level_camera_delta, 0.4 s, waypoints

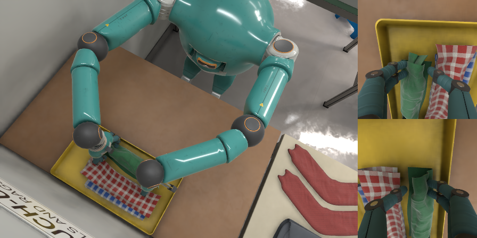R -201 832 152, 1 100 1, 51 -1 86, 40, tips 0 -29 145, 12 28 147, -12 28 147. L -35 830 49, 0 100 0, -51 -1 -86, 40, tips 0 29 145, 12 -28 146, -12 -28 147. Base. Camera 1669, 6 95 32, 100 -7 0

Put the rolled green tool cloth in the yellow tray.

R500486500500500500502t500500500i500500500m500500500 L500486500500500500502t500500500i500500500m500500500 B500500500
